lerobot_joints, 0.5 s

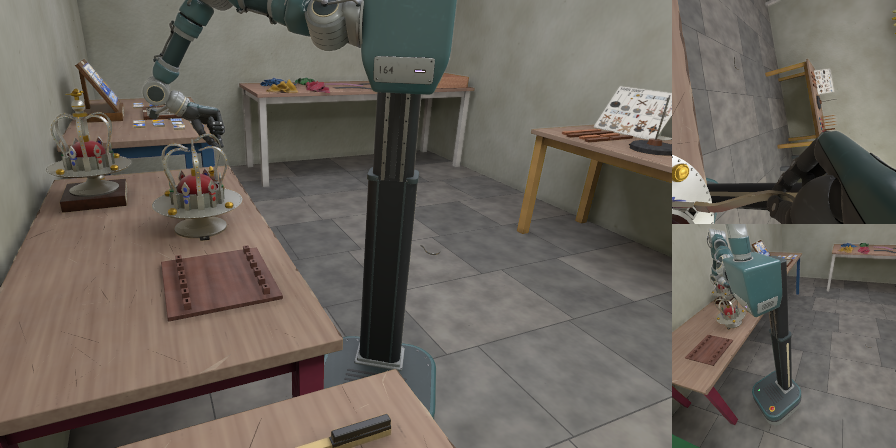R joints 41 113 -117 79 136 -85 127, -54 -533 975, 14 56 -82, -91 39 11, 0, tips 18 37 124, 17 52 126, 6 45 63, -10 43 56, -22 42 51. Torso joints 818. Base. Camera 1182 89 1308, -90 -18 -40, -21 98 3
{"j1.pos": 40.9, "j2.pos": 112.5, "j3.pos": -116.9, "j4.pos": 79.3, "j5.pos": 136.0, "j6.pos": -84.5, "j7.pos": 127.2, "grip.pos": 0, "thumb_x.pos": 17.6, "thumb_y.pos": 37.2, "thumb_z.pos": 123.6, "index_x.pos": 17.3, "index_y.pos": 52.4, "index_z.pos": 125.9, "middle_x.pos": 6.2, "middle_y.pos": 45.0, "middle_z.pos": 62.5, "ring_x.pos": -10.2, "ring_y.pos": 42.6, "ring_z.pos": 55.8, "little_x.pos": -21.9, "little_y.pos": 41.5, "little_z.pos": 50.9, "t1.pos": 817.7, "forward.pos": 0.0, "left.pos": 0.0, "turn_left.pos": 0.0}

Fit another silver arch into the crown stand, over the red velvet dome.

{"j1.pos": 41.1, "j2.pos": 112.0, "j3.pos": -117.5, "j4.pos": 79.1, "j5.pos": 136.1, "j6.pos": -83.8, "j7.pos": 127.1, "grip.pos": 0, "thumb_x.pos": 17.6, "thumb_y.pos": 47.2, "thumb_z.pos": 120.6, "index_x.pos": 18.4, "index_y.pos": 43.2, "index_z.pos": 122.6, "middle_x.pos": 6.2, "middle_y.pos": 45.0, "middle_z.pos": 62.5, "ring_x.pos": -10.7, "ring_y.pos": 42.1, "ring_z.pos": 56.3, "little_x.pos": -21.3, "little_y.pos": 40.7, "little_z.pos": 51.6, "t1.pos": 817.8, "forward.pos": 0.1, "left.pos": 0.3, "turn_left.pos": 0.0}
